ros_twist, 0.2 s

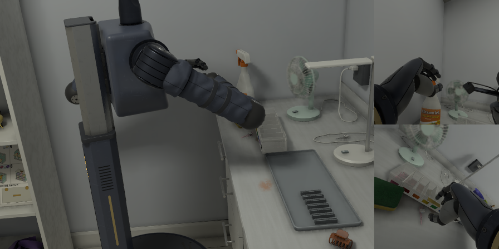R 464 33 67, 18 -5 -98, 94 -30 18, 28, tips 15 17 124, 15 76 125, 6 44 75, -9 40 66, -21 39 60. L 353 242 232, 89 -43 -13, -32 -40 -86, 15, tips 15 -32 124, 21 -62 125, 4 -62 125, -13 -62 121, -28 -64 109. Base. Camera -164 -1438 753, 23 89 -39, 96 -28 -8

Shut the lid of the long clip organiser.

right_twist: {linear: {x: 0.002, y: 0.001, z: 0.030}, angular: {x: 0.00, y: 0.00, z: 0.00}}
right_gripper: {position: 0.030}
right_thumb: {thumb_x: 0.000, thumb_y: -0.011, thumb_z: 0.001}
right_index: {index_x: 0.000, index_y: 0.016, index_z: 0.001}
right_middle: {middle_x: 0.000, middle_y: 0.000, middle_z: 0.000}
right_ring: {ring_x: 0.000, ring_y: 0.000, ring_z: 0.000}
right_little: {little_x: 0.000, little_y: 0.000, little_z: 0.000}
left_twist: {linear: {x: 0.000, y: 0.000, z: 0.000}, angular: {x: 0.00, y: 0.00, z: 0.00}}
left_gripper: {position: 0.015}
left_thumb: {thumb_x: 0.000, thumb_y: 0.000, thumb_z: 0.000}
left_index: {index_x: 0.000, index_y: 0.000, index_z: 0.000}
left_middle: {middle_x: 0.000, middle_y: 0.000, middle_z: 0.000}
left_ring: {ring_x: 0.000, ring_y: 0.000, ring_z: 0.000}
left_little: {little_x: 0.000, little_y: 0.000, little_z: 0.000}
cmd_vel: {linear: {x: 0.000, y: 0.000}, angular: {z: 0.00}}
